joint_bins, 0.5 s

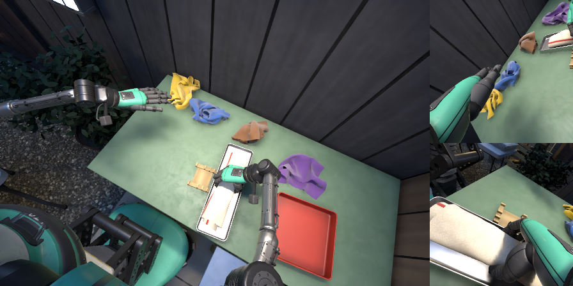R joints 56 53 -71 66 113 -79 -89, 433 -305 783, -22 -3 -98, -7 100 -1, 54, tips 15 13 125, 21 82 125, 4 83 125, -12 80 122, -28 82 110. L joints 49 48 -56 111 47 -52 22, 516 87 918, 13 -11 -99, -81 56 -17, 30, tips 56 -104 74, 27 -143 97, 4 -154 102, -17 -145 97, -40 -123 85. Torso joints 287. Base. Camera 238 -305 1560, 41 15 -90, 45 -89 5

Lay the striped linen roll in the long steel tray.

128 128 128 128 128 128 128 90 128 139 126 128 123 128 128 122 128 128 126 128 128 125 128 128 128 128 128 128 128 128 78 128 128 128 128 128 128 128 128 128 128 128 128 128 128 128 128 128 128 128
